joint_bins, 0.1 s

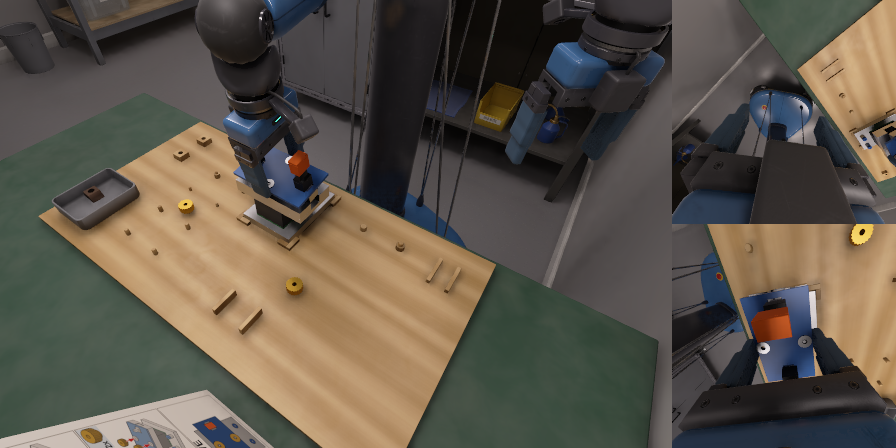R joints 21 -1 96 3 -104 109, 376 -317 112, -13 11 -99, 75 -63 -17, 76. L joints -24 12 96 0 -108 24, 468 40 201, 0 0 -100, 0 -100 0, 94. Torso joints 845. Base. Camera 823 -280 481, -66 8 -74, 10 99 2

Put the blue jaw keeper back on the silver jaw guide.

126 122 134 125 136 130 178 128 128 128 128 128 128 255 128 128 128 128
